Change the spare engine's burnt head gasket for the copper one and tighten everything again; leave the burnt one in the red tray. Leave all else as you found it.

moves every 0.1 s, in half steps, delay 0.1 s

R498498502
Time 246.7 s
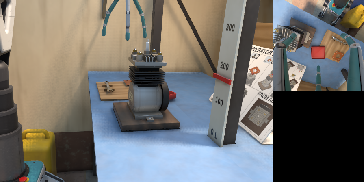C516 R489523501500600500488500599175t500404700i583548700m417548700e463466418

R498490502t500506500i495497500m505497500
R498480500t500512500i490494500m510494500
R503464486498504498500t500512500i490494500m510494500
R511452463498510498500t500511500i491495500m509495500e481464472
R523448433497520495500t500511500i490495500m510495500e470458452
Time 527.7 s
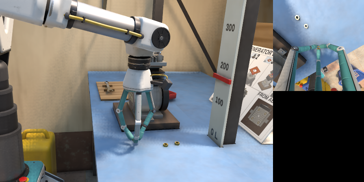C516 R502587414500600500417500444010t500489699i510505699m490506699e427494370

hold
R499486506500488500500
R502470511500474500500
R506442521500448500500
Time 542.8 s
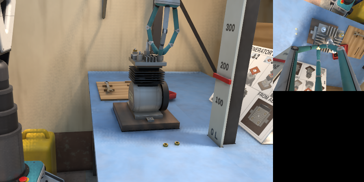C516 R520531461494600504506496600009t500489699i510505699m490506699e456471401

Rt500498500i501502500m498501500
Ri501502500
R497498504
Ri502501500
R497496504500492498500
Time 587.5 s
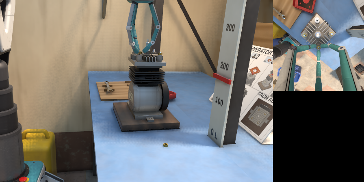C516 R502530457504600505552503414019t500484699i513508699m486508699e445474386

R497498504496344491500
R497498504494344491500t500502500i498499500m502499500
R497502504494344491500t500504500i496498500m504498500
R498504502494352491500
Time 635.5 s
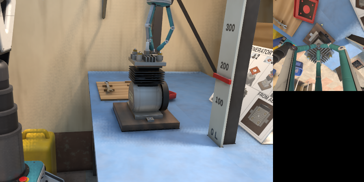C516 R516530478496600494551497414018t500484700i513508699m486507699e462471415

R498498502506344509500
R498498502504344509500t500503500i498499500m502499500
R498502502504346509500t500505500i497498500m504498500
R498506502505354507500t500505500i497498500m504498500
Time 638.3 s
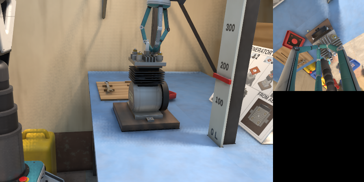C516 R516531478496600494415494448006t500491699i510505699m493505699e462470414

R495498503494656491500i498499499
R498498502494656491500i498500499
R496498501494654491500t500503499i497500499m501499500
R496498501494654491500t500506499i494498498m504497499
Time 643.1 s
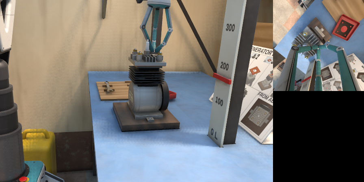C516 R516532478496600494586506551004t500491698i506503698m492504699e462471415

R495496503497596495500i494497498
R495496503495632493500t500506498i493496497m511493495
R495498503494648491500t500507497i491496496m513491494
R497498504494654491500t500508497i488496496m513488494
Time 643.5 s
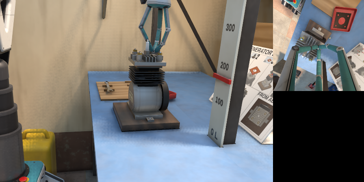C516 R516532478496600494599505513004t500492698i507503698m493506699e462471415

R497498504494654491500m512487494
R497498504494656491500i488497496m512485493
R496498501494656491500i489499496m511485493
R496498501494656491500i488502496m510483493
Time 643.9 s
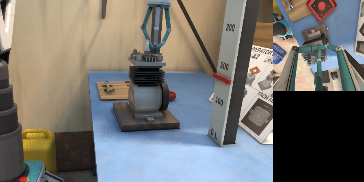C516 R516532478496600494574499433002t500493698i506500697m494508699e462471415

R495498503494656491500
R495498503494656491500i487504497m509482494e498496498
R496498501494656491500
R496498501494656491500i486507497m509482494
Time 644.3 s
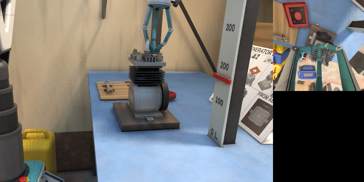C516 R516532478496600494496494400002t500494697i507499697m494507699e462471415

R496498499494656491500t500504498i490499496m513498495
R494498499494656491500i490498496m513500495
R492498499494656491500i491499497m512500496
R494498499494656491500t500506498i489500496m513498495e498494498
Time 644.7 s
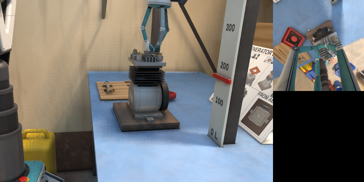C516 R516532479496600494421493439002t500494697i508498697m493499698e462470415

R494498499494656491500i488501496m513497495
R492498499494656491500
R492498499493654493500m513496495
R492498499493654493500
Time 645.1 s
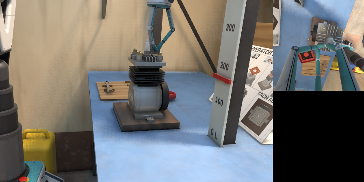C516 R516532479497600495402498521002t500493697i508495696m494501698e462469414

R492498501493656493500
R491498502493656493500
R491498502493648493500i491501498e500494502
R491498502495606495500t500503499i495503499m507496497
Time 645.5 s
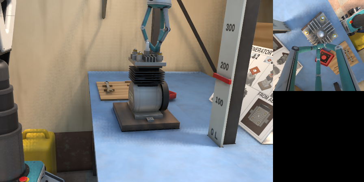C516 R517532478496600495453503588002t500493697i507493696m495503698e462469414

R489498504496560497500t500496501i503508502m498500500
Rt500492502i507510503m492504501
R493498505t500492502i508511504m491505502
Ri504510502m493505501
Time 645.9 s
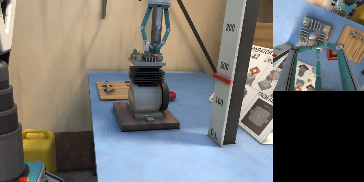C516 R516532478496600494498506600008t500489698i510500698m491504698e462467414

R500498502500492500500i500506500m497502500
R498494502502452502500i499503500
R498490502503406505500m501499500
R498488502505370507500
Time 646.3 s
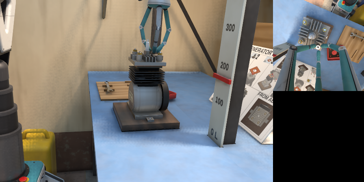C516 R516531478496600494486505599020t500484700i514509699m485509699e462468415

R498492502506352509500i500499500
R498494502506346509500
R498496502506346509500
R498498502506346509500
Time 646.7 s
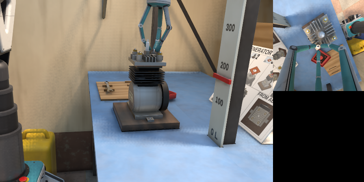C516 R516531478496600494425501566019t500484700i514508700m486508699e462468415

R498498502504344509500e500504500
R498498502507344507500
R498496502507344507500
R498498502506344509500
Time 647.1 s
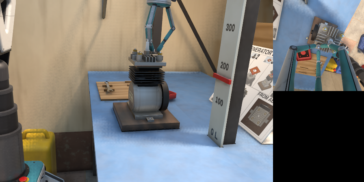C516 R516531478496600494401495486019t500484700i513508699m486508699e462469415

R498498502506344509500
R498498502506344509500
R498496502507346507500
R498496502507346507500e500498500
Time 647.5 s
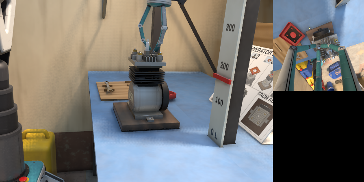C516 R516531478496600494448493415019t500484700i514508700m486508699e462470415

R498498502505346507500
R498498502504344509500
R495498503504344509500
R498498502506344509500
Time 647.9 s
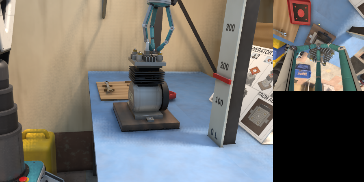C516 R516530478496600494531495405019t500484700i514508700m486508699e462470415

R498498502506344509500
R498498502506344509500
R498498502506344509500t500503500i497499500m502499500
R498502502504346509500t500506500i496498500m504498500
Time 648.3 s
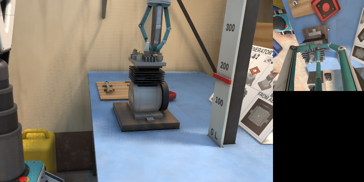C516 R516531478496600494596502474019t500484700i514508700m486507699e462471415

R496504501504354509500i495498500m504498500
R496504501503394507500t500501500i499499500m501500500
R498502502501440504500t500505498i493496498m506497498
R498500502t500502500i499499500m502499500
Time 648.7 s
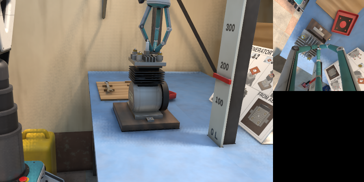C516 R516531478496600494589506545010t500489700i509505700m490506699e462472415

R498498502500492500500t500504499i496498499m504498499
Rt500506498i493496497m508495497
hold
Ri494496498
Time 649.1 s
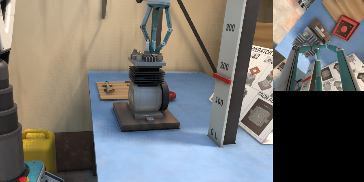C516 R516532478496600494586507551004t500492699i506504699m491505699e462472415

R498498502500526498500t500504499i495497498m507497498
R498498502497572495500m506497498
R498498502495616493500
R497498504494642491500i496499499m505496498e500498500
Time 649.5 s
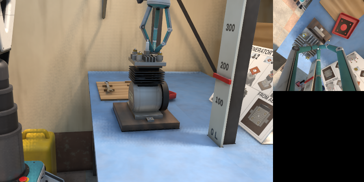C516 R516532478496600494592506539004t500492699i507503699m492505699e462472415

R497498504494652491500t500503499m504496498
R498498502494654491500i495501499m503495498
R496498501496656491500m503493498
R496498501494656491500i496502499m502493498e498498498
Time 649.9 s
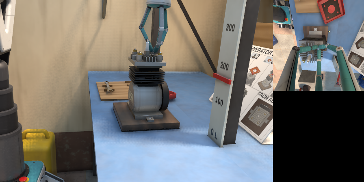C516 R516532478496600494592501460004t500492699i507502699m492507699e462472415

R496498501494656491500t500502499
R496498501494656491500t500501500i495502499
R498500502494656491500t500501500i493501498m507498498
R496500499494656491500t500503499i488499496m509498497
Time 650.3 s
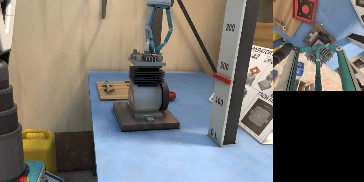C516 R516532478496600494528495404004t500493698i508504699m491502699e462471415

R496500501494656491500i490500497m508499498e498496498
R496500501494656491500t500502499m507500498
R496500501494656491500t500501500i490500498
R496500501494656491500i489501497m507498498
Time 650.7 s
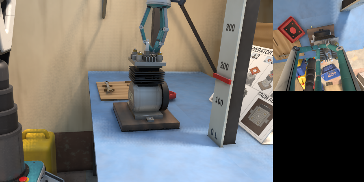C516 R516532478496600494445493417004t500493698i510503699m493503698e462470415

R496500501494656491500t500503499i488500497
R496500501494656491500m505497498
R498500500494656491500i493495497m501499500e500496500
R498500500494656491500t500504499i496494498m500501500
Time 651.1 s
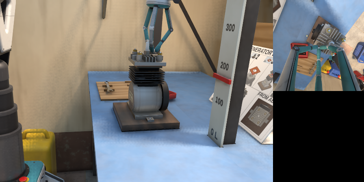C516 R516532479496600494401496489003t500492699i506508699m495504698e462470414

R498500500494658491500i496493497
R496500499494658491500i495493497
R496500499495630493500t500502499i497497499
R496500501497584495500t500501500i499502500m500499500
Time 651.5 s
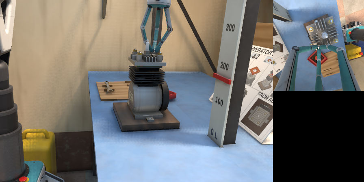C516 R516532478497600494429502570004t500491699i507506699m495505698e462469414

Rt500499500i500502500m499499500
Rt500499500i502503500m499500500
Rt500498500i503502500m498500500
Rt500497500i503502500m497501500
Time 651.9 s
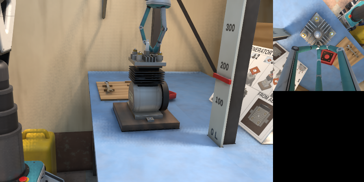C516 R516532478496600494458504591006t500490699i507508699m494506698e462469414

Rt500495500i505501500m493502501
Rt500494500m492503501
Rt500497500i503499500m491503502
Rm497501501
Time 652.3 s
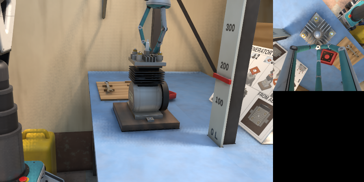C516 R516532478496600494458504591017t500484699i512509699m488507699e462469414

Rt500501500i501499500m500500501
hold
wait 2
R498484502
R501470504500496500500
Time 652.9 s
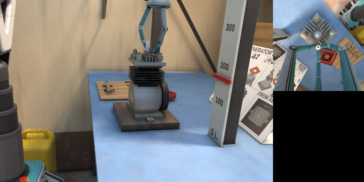C516 R516532478496600494458504591019t500484699i513508699m486508700e462469414

R518452513502480500500
R542446526504458503500
R579458547504432503500
R604484562506414501500
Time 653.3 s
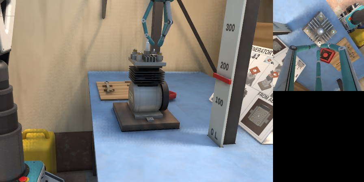C516 R520525480496600495446502584019t500484699i513508699m486508700e463466418

R610526565506402501500
R597566557506398499500
R568604539507396497500
R540632524507396497500
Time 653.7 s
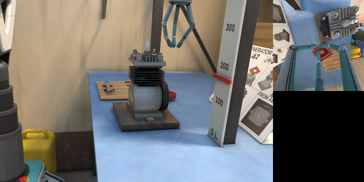C516 R537530490496600497411498545019t500484699i513508699m486508700e468468438

R517648509505394497500
R504652503505398497500
R498648500505410497500
R496638499505428497500
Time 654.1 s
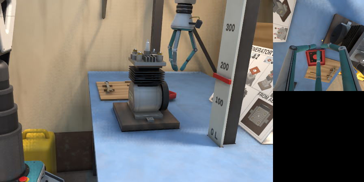C516 R541553492498600498401498489019t500484699i513508699m486508700e469479441

R494616501503454496500
R494590501502476498500
R496564501
R496544501
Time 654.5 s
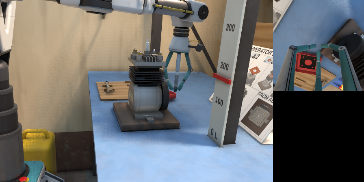C516 R541572492499600500407499463019t500484699i513508699m486508700e469490439

R498526502
R498512502
R498502502
hold
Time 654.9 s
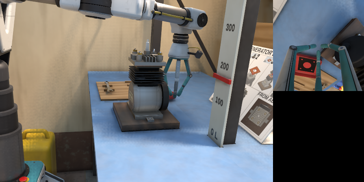C516 R541577492499600500407499463019t500484699i513508699m486508700e469493439

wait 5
R494500501
R492502501
R484508497
R478514496
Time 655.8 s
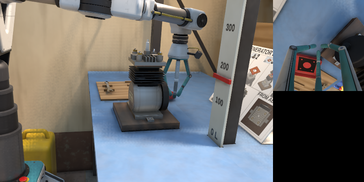C516 R540577492499600500407499463019t500484699i513508699m486508700e469493439

R474518495
R475520493
R478516496
R484510497
